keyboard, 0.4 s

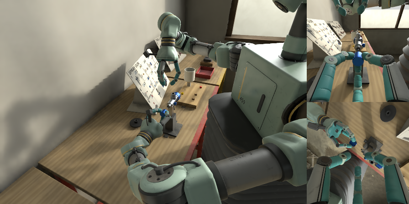R 35 361 677, -9 92 -38, 43 38 82, 38, tips 0 -27 146, 23 14 146, -23 13 147. L 16 478 599, 46 1 89, 77 -50 -39, 20, tips 0 18 145, 15 -9 146, -16 -9 146. Base. Camera 644, -3 57 82, 100 6 0

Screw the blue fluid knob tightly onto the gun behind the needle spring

L> d12 r1 w22 q1 x15 index 0 -1 0 middle 1 -1 -1
